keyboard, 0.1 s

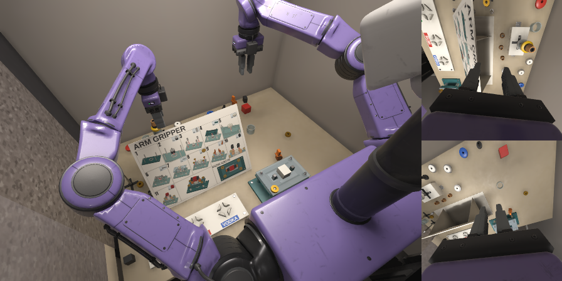R 106 394 673, 0 100 0, 96 0 26, 21. L -209 453 487, 0 100 0, -28 0 96, 48. Base. Camera 747, -5 77 64, 100 7 0

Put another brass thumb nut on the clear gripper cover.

L> a19 f8 q10
